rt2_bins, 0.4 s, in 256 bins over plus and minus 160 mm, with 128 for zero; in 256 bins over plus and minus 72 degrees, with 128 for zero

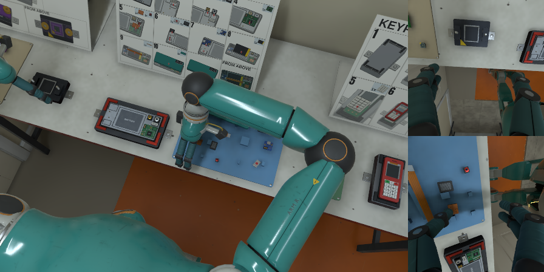R 386 -55 887, -31 1 -95, -95 9 31, 84, tips 0 -51 145, 12 50 146, -12 50 146. L 380 393 990, 1 -1 -100, 0 -100 1, 126, tips 0 75 145, 12 -74 147, -12 -74 147. Base. Camera 134 -175 1794, 31 10 -94, 29 -96 -1

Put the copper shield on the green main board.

0 120 127 128 128 128 128 88 128 128 128 128 128 128 128 128 128 128 128 128 128 128 128 0 128 128 128 128 128 128 128 128 128 128 128 128
